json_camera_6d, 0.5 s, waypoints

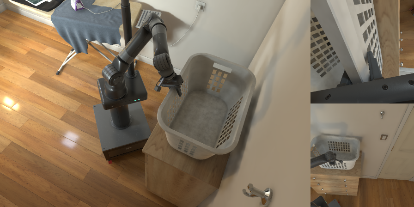R 117 -53 1166, 38 63 67, -82 -11 56, 25. Camera 2101, 3 -56 -83
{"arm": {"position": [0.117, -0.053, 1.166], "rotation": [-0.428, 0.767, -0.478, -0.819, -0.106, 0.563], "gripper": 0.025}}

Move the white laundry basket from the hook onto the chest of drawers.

{"arm": {"position": [0.118, -0.053, 1.166], "rotation": [-0.428, 0.780, -0.456, -0.807, -0.103, 0.581], "gripper": 0.060}}
